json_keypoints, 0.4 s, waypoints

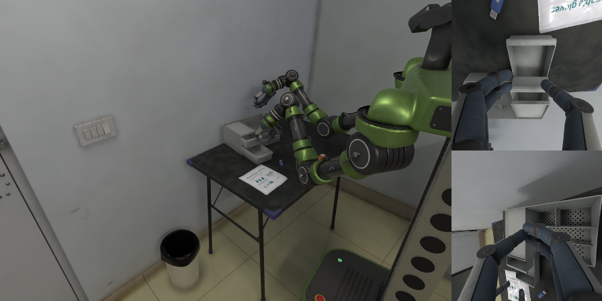R 791 -268 956, 53 35 -77, -20 -83 -52, 0, tips 0 -7 143, 12 2 146, -12 3 146. L 626 -90 867, 37 -15 -92, 41 91 2, 46, tips 0 32 146, 12 -32 147, -12 -32 147. Camera 5 941 1486, 56 -66 -50, -78 -63 -4
{"right": {"points": [726.6, -311.0, 1047.8, 792.6, -260.1, 960.8, 788.7, -276.7, 950.5], "thumb": [0.0, -6.8, 143.4], "index": [11.5, 2.2, 145.8], "middle": [-11.5, 3.1, 145.7]}, "left": {"points": [581.5, -72.3, 977.0, 639.9, -59.5, 867.8, 612.6, -120.1, 866.3], "thumb": [0.0, 31.9, 145.7], "index": [11.5, -31.7, 146.9], "middle": [-11.5, -31.7, 146.8]}}

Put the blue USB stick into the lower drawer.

{"right": {"points": [667.9, -355.1, 1078.7, 756.7, -318.7, 1005.8, 753.0, -335.6, 995.7], "thumb": [0.0, -7.4, 143.5], "middle": [-11.5, 2.2, 145.7]}, "left": {"points": [556.5, -85.8, 956.6, 602.1, -76.0, 842.4, 569.3, -123.0, 839.7], "thumb": [0.0, 27.9, 145.7], "index": [11.5, -25.9, 146.4], "middle": [-11.5, -27.7, 146.8]}}
